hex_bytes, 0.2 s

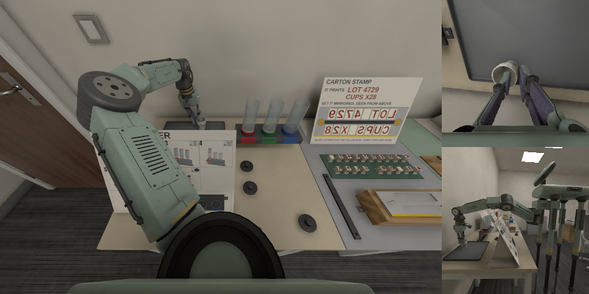R -124 485 597, 15 99 0, -99 15 0, 17. Base. Head 0 50. Camera 555, 0 77 64, 100 0 0

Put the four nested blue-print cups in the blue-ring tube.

80580C820800800800DBB800800800800800
